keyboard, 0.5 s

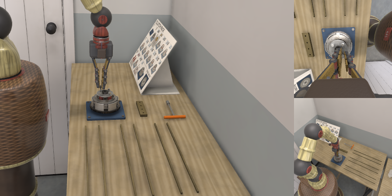R -159 597 1339, -1 100 0, -98 -1 -18, 8. Base. Camera 1544, 3 44 90, 100 -6 0

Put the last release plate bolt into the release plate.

> d1 f7 w1 x8
